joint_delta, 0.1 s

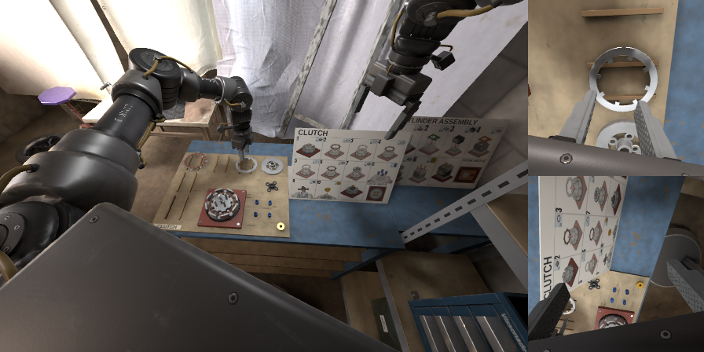R joints 134 -5 -139 73 -49 56 -145, 591 -66 402, 0 0 -100, -71 -70 0, 110. L joints 96 31 -123 73 -63 13 49, 604 344 103, -1 0 -100, 100 9 -1, 44. Torso joints 782. Base. Head 24 52. Camera 120 30 671, 56 25 -79, 41 -91 0

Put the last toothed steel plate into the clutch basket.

R500500501501500499501500 L475480491451519506467500 B500500500
